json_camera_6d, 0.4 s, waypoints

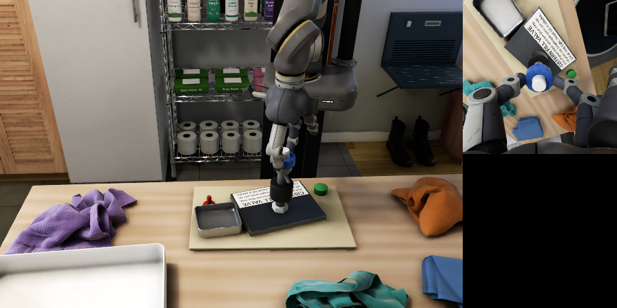R 122 -1 1034, 1 83 56, 46 -50 73, 44, tips 0 -36 175, 30 119 162, 0 32 177, -30 118 163. Camera 749, 1 -84 -54
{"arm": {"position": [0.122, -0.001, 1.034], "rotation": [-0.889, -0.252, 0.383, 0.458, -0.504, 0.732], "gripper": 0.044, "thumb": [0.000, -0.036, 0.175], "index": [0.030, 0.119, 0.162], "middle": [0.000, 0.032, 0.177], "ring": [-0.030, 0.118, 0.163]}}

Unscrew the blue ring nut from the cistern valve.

{"arm": {"position": [0.122, -0.002, 1.034], "rotation": [-1.000, -0.015, 0.015, 0.020, -0.567, 0.824], "gripper": 0.029, "thumb": [0.000, -0.004, 0.164], "index": [0.030, 0.106, 0.171], "middle": [0.000, -0.011, 0.158], "ring": [-0.030, 0.108, 0.170]}}
